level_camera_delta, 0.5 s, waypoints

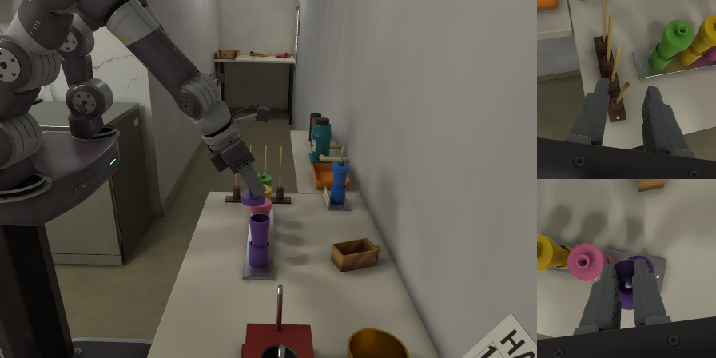R -20 326 727, 47 87 16, 34 -1 -94, 17. L -110 313 1063, 63 74 -25, -37 -1 -93, 34. Base. Camera 519, 1 39 92, 100 -2 0

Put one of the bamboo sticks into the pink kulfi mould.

R490517484500504501495 L501500500500500500500
